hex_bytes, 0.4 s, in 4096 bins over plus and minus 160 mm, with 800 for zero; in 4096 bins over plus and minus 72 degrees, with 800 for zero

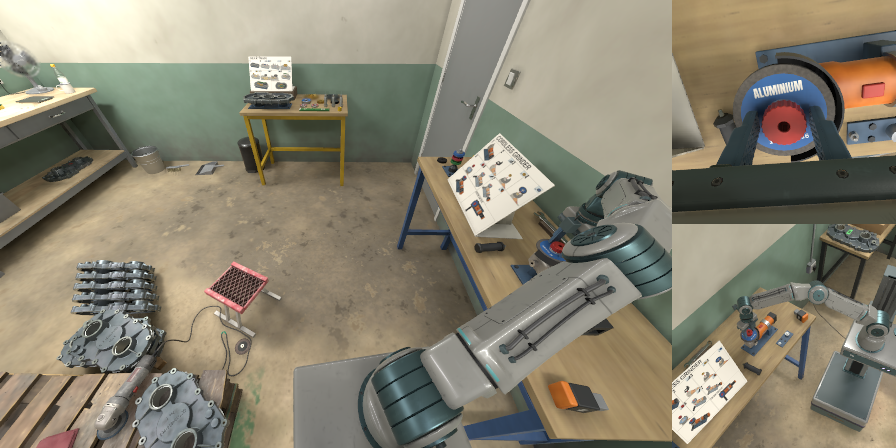R 696 547 458, 1 100 1, -7 1 -100, 47. Base. Camera 703, 0 70 72, 100 0 0

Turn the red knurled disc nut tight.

8068077FD8017F846A92F800800800
